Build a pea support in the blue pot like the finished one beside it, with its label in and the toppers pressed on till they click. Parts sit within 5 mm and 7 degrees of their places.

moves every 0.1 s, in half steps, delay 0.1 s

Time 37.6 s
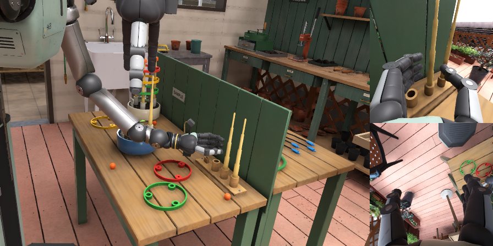C522 R483535380500600500491500600126t500425645i523574647m500574647r477574647e413449354 L544631507599502485485500401035t500527645i523474647m500474647r477474646e413592547

L534496495r500504500
L527498498t500498499i500501500m500501500r500500501
L514498499t500495499i500502500m500502500r500502500
Lt500499500i500501500m500501500
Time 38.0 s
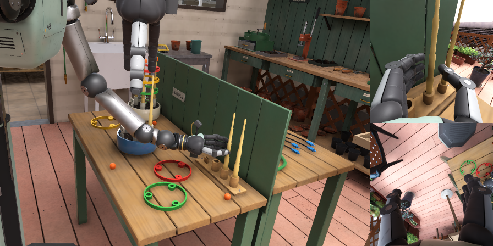C522 R484535380500600500491500600126t500425645i523574647m500574647r477574647e413449354 L551631506599502485485500401027t500523645i523478647m500478647r477476647e419590543

hold
Lt500499500i500501500m500501500
L499500502t500496500i500505500m500505500r500504500
Lt500495500r500504500
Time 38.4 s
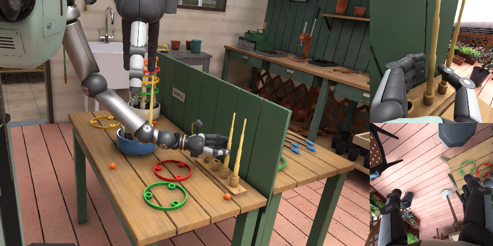C522 R483535380500600500491500600126t500425645i523574647m500574647r477574647e413449354 L551631506599502485485500401024t500522645i523480647m500479647r477478646e419590543

Lt500495500i500505500m500505500r500504500
Lt500495500i500505500m500505500r500505500
Lt500495500i500505500m500505500
Lt500495500i500505500m500505500r500505500
